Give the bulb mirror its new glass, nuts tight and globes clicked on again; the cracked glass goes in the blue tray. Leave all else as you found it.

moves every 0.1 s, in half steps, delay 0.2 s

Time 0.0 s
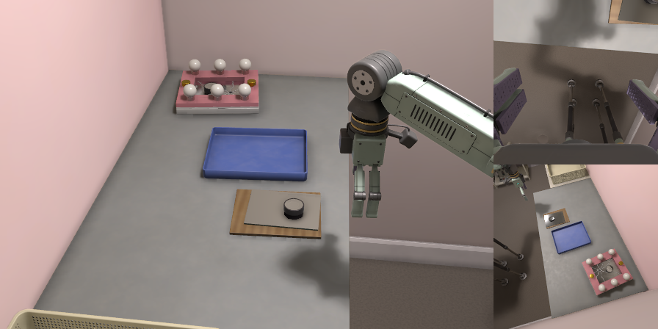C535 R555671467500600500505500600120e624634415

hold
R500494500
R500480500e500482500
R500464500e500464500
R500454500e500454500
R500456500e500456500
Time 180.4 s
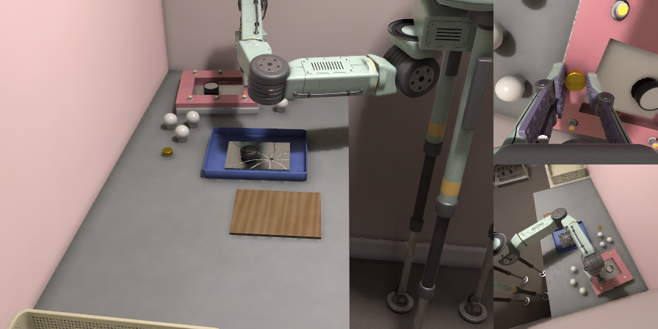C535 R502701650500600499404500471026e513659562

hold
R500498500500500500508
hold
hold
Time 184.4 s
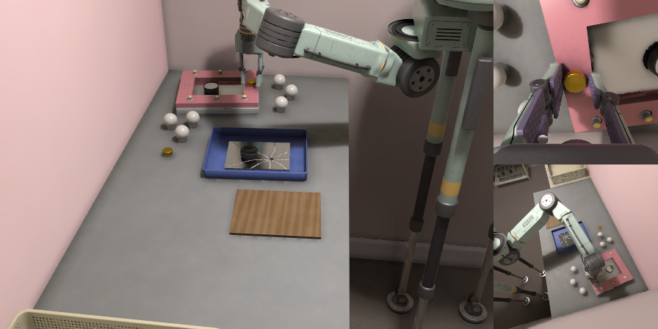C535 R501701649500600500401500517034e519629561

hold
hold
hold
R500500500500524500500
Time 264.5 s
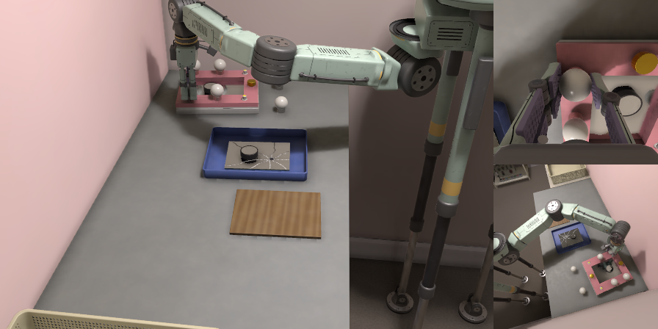C535 R457699628499600500500500600036e515645559

R500520500e500498502
R500518500
hold
hold
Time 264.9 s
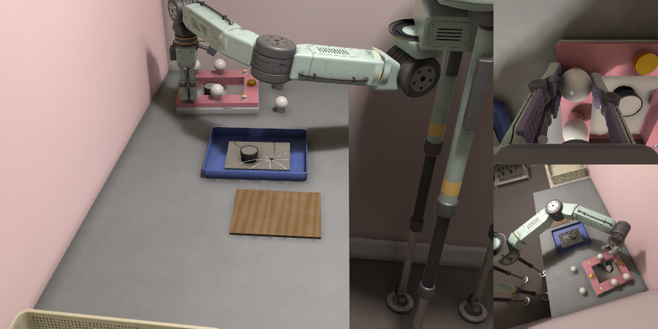C535 R457699628499600500500500600036e515644559

R500506500
R500498500
R500496500
hold
hold
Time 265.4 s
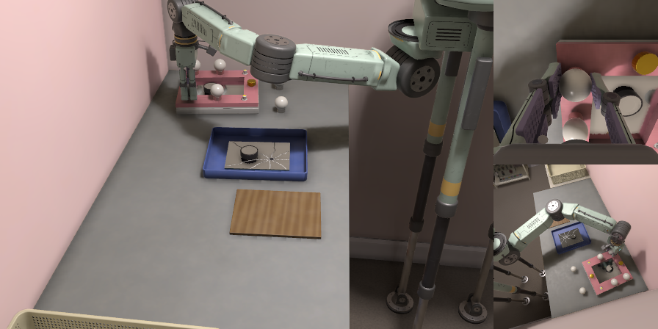C535 R457699628500600500500500600036e515644559

R500496500500500500515
hold
hold
hold
hold
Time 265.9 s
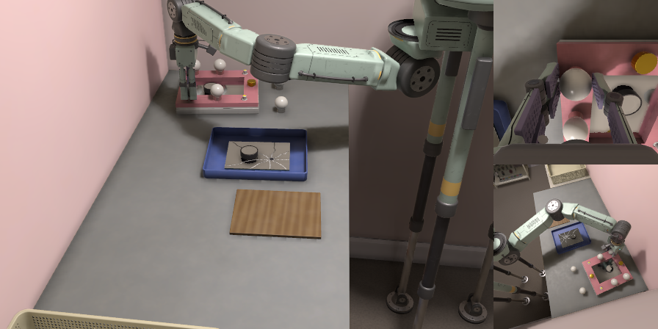C535 R457698628500600500500500600049e515644559

hold
R500490500
R500472500
R510454505
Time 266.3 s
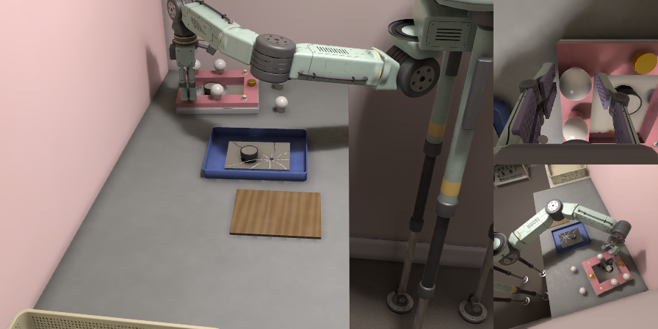C535 R457698628500600500500500600051e515643559

R525444512
R548452524e508468499
R571474538e508474495
R588494547e506484495
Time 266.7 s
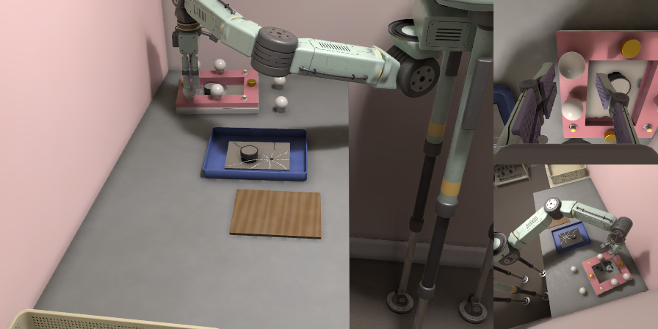C535 R463687631500600500500500600051e517638559

R594504550e504490496
R596506552e502492504
R596508550e499492510
R594514550e497496518
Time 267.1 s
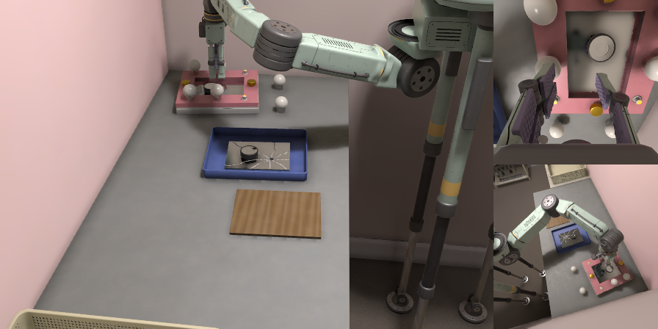C535 R480687640499600500500500600051e518635558

R594516550e496496522
R592518550e496496528
R594518552e493496534
R590520547e493498538
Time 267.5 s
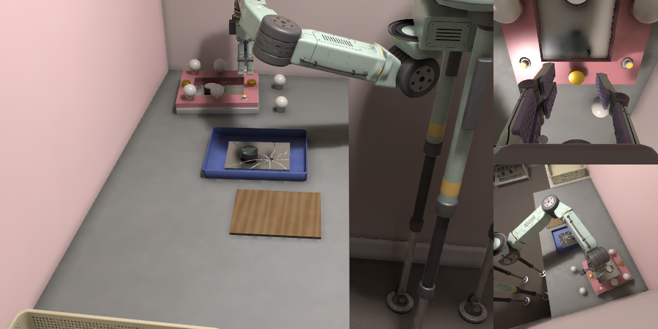C535 R503690652499600500500500600051e517633563

R581522543e493502538
R564524533e495502534
R544524524
R525518512500500498500
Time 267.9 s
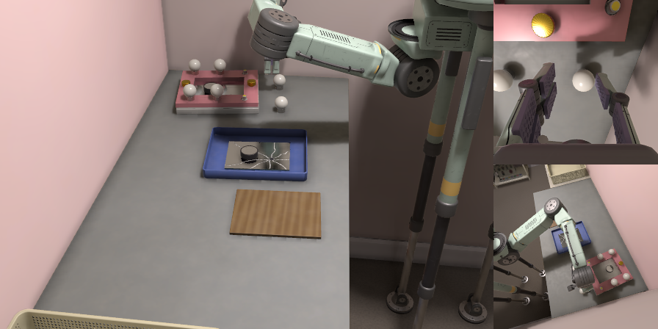C535 R520695661499600500500500600051e516633571

R510508505
hold
hold
R498518500
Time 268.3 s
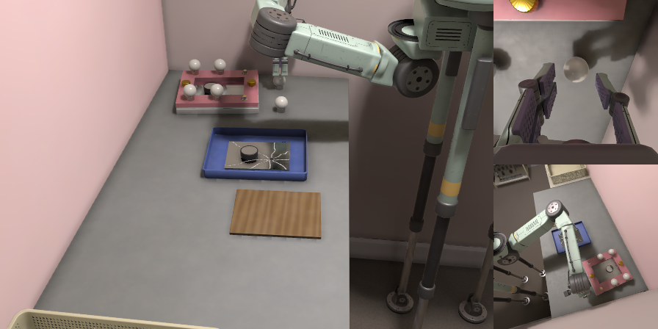C535 R523697663500600499500501600051e515634573

R498538500
R500548500
R500544500
R500534500e496512498
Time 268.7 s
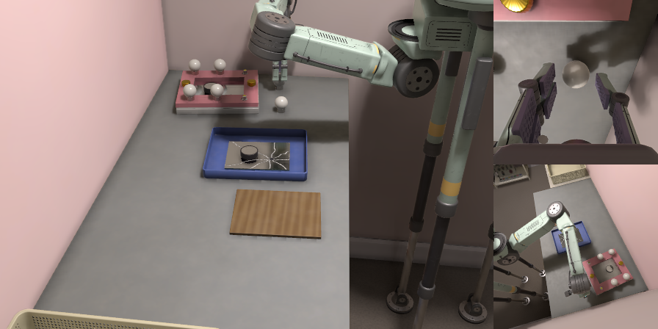C535 R523704663500600500500500600051e514637573

R500520500e498506500
R500508500
hold
hold
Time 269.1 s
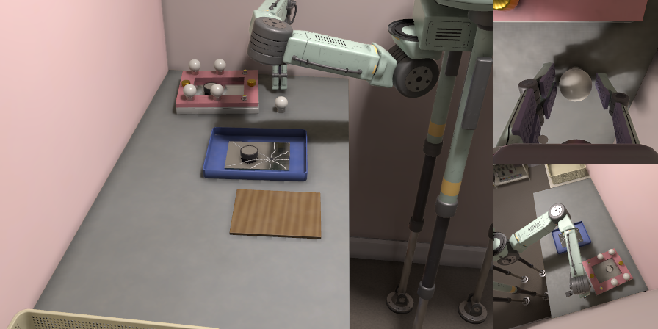C535 R523709663500600500500500600051e514639574

R500500500502500500478
hold
hold
hold
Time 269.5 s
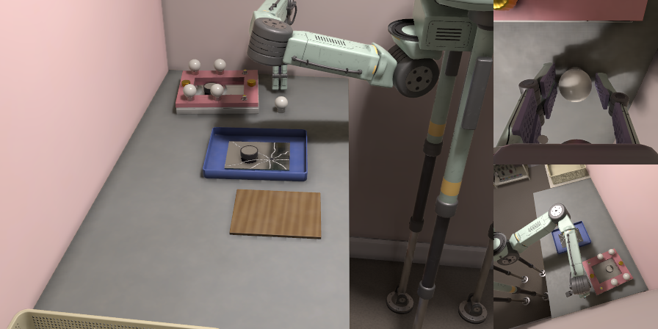C535 R523709663500600500500500600044e514640573

hold
hold
hold
R500500500498500500490
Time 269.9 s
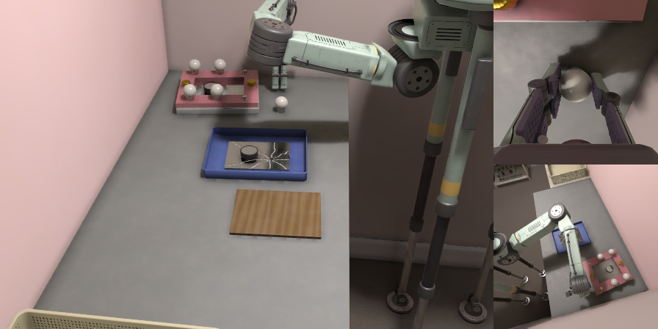C535 R523709663500600500500500600036e514640573

hold
hold
hold
hold
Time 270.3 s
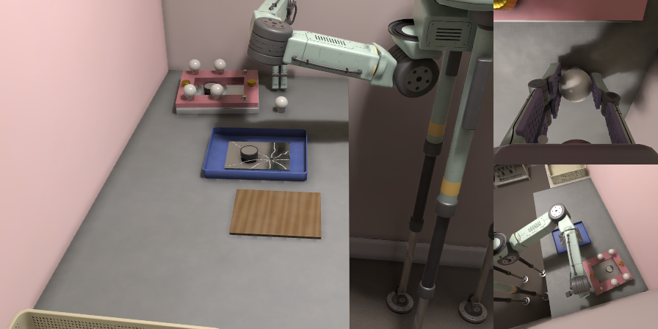C535 R523709663500600500500500600036e514639574

R498482500
R492464501
R473452508e506478502
R449448516e505478508
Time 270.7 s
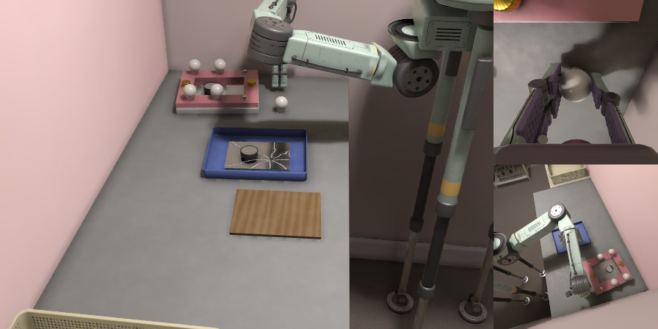C535 R523705663500600500500500600036e514638574

R428448522e503486518
R420454524e502490524
R420466524e500498528
R428482522e498506528
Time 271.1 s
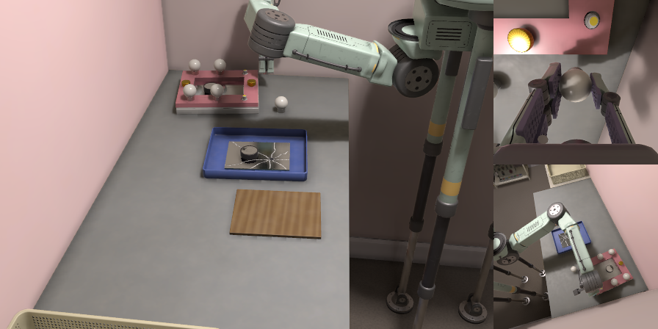C535 R509694667501600500500500600036e515635578

R447502516e498506522
R469518510
R486516505
hold
